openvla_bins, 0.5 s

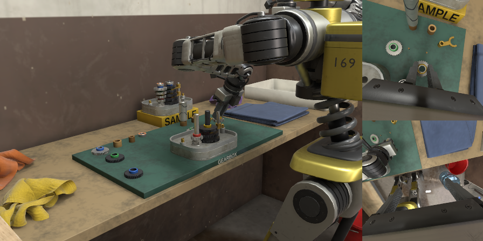R 366 -276 1213, 3 96 28, 72 -22 66, 110. L 142 -24 1309, -32 74 59, 71 -22 66, 24. Base. Camera 1228, -3 -96 -28

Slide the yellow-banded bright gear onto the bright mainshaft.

128 128 128 128 128 128 255 102 99 52 127 105 122 0 128 128 128
